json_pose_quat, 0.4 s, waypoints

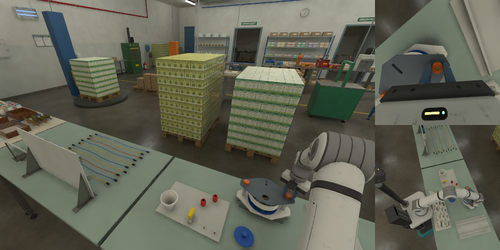R 609 -251 159, 1 0 -100, -70 -71 -1, 28. Base. Camera 14 164 838, 87 14 -48, 15 -99 0
{"arm": {"position": [0.609, -0.251, 0.159], "rotation": [0.004, -0.925, 0.379, -0.004], "gripper": 0.028}, "base": [0.000, 0.000, 0.000]}

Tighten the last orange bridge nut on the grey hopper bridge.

{"arm": {"position": [0.608, -0.251, 0.159], "rotation": [0.002, -0.708, 0.707, -0.005], "gripper": 0.000}, "base": [0.000, 0.000, -0.001]}
